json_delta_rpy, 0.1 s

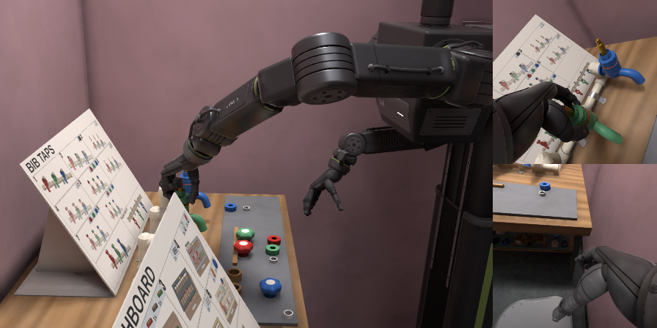R 207 -198 -25, -3 54 -84, 84 -44 -31, 81, tips 13 -10 103, 18 89 104, 3 90 105, -11 90 102, -24 88 86. L 595 40 121, -2 1 -100, -84 54 2, 37, tips 13 -14 104, 21 -64 106, 5 -64 105, -8 -33 52, -18 -34 46. Camera 573 1100 570, -11 -94 -33, -99 10 3

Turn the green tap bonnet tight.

{"left": {"position": {"x": 0.5, "y": 0.2, "z": -0.1}, "rotation": {"roll": -0.1, "pitch": 0.1, "yaw": 11.4}, "grip": 0.43, "index": {"index_x": -0.6, "index_y": 0.9, "index_z": 0.0}, "ring": {"ring_x": 0.1, "ring_y": 0.0, "ring_z": 1.8}, "little": {"little_x": 0.3, "little_y": 0.6, "little_z": 1.5}}}
